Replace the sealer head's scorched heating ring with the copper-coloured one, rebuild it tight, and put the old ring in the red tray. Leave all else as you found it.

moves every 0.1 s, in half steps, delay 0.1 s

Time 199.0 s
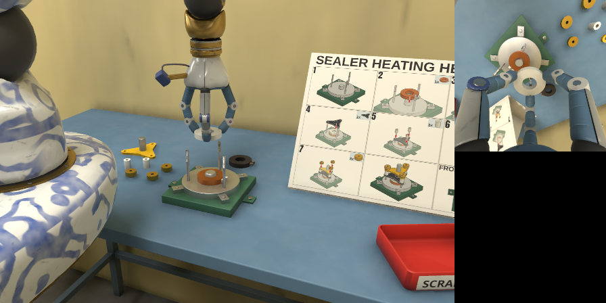C523 R490566435500600501504499600048t500467646i527516646m473516646e471442385

R505558476i491492497
R500564491
R499552497
R498534499
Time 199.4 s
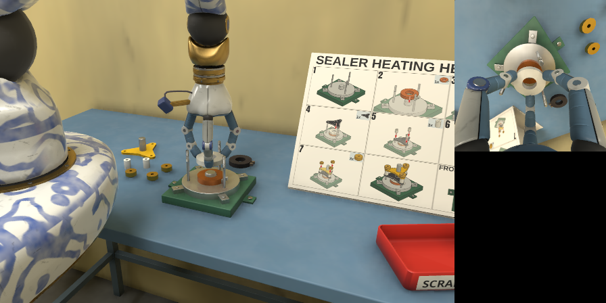C523 R491578432500600500504500600048t500467646i528515647m473516646e477448389

R500516500
R500504500
hold
hold
hold
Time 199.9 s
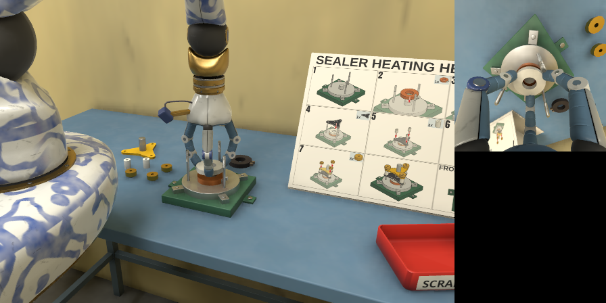C523 R491581432500600500504500600048t500467646i528515647m473516646e478449391

R502500501
R502500501500502500500
R502502501
hold
R500506500
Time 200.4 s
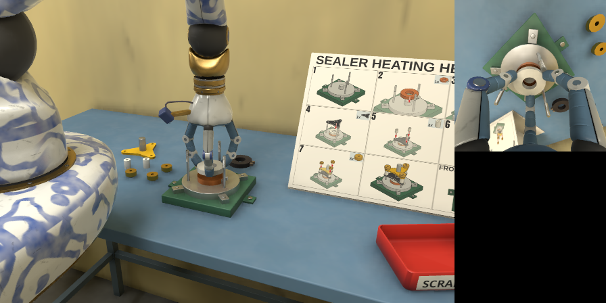C523 R491581432500600500505500600048t500467646i528515647m473516646e479449391

R500508500
R500508500
R500508500
hold
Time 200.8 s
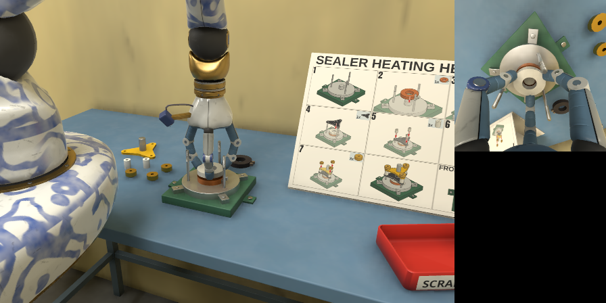C523 R491583432500600500505500600048t500467646i528515647m473516646e479450392

hold
hold
R500502500
Rt500507498i493494497m507494498
R500502500t500502499i497498499m502498499
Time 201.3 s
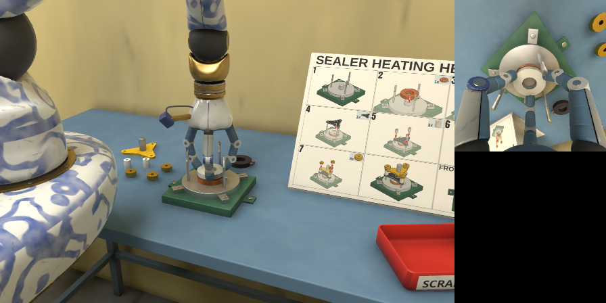C523 R491583432500600500505500600048t500467646i528515647m473516646e480450393

Rt500499500i501500500m499500500
Rt500499500i501501500m499501500
Rt500499500i502501500m499501500
Rt500498500i502501500m498501500
Rt500497500i503501500m497502500
Ri503502500m497502500
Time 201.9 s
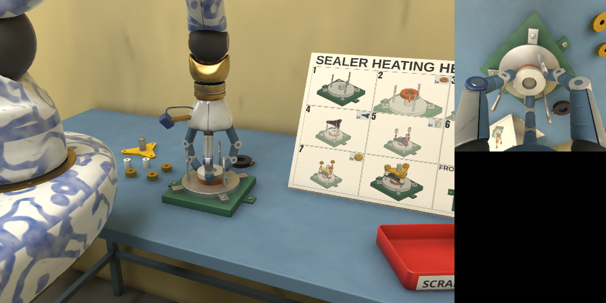C523 R491584432500600500505500600055t500463646i531517647m470517646e480450393

Rt500499500
Rm498501500
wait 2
R500480500
R498458499
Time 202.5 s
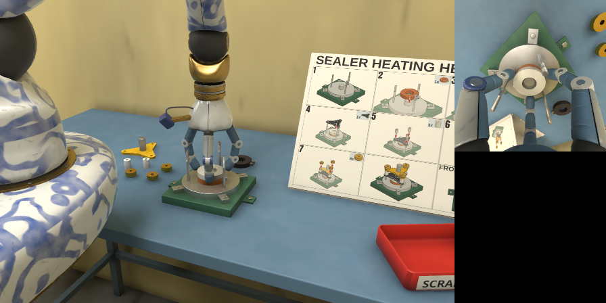C523 R491583432500600500505500600059t500462646i533518647m467519647e479450392

R496436500
R491426505t500502500i497499500m502499500
R473438512500504500500t500508500i492496500m507496500
R450460523500506500500t500511500i489494500m510494500
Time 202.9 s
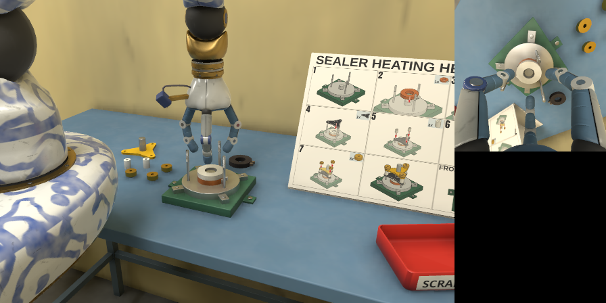C523 R490571432500600500505500600059t500462646i532518647m467519647e473443386

R422484537499510502500t500511500i489494500m510494500e469484521
R402504545499512502500t500511500i489494500m510494500e473494540
R394520548500512500500t500502500i497498499m503498499e474500556
R393528546500512500500t500505498i493496497m507496497
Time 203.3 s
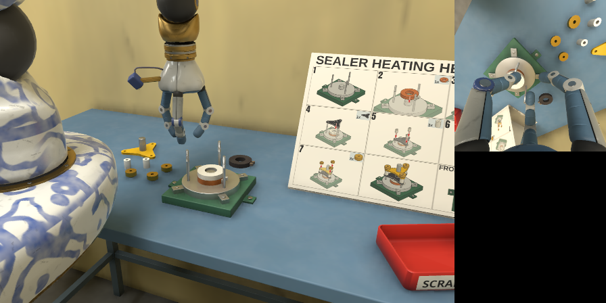C523 R472567440501600500513500599030t500477646i519511647m479512647e463440394

R393532546501512503500t500503500i498498500m503498500
R395532547501512503500t500502500i498499500m502499500
R395532547502514501500t500503499i495497498m504498499
R394532548502514501500t500502501i500500501m501499501
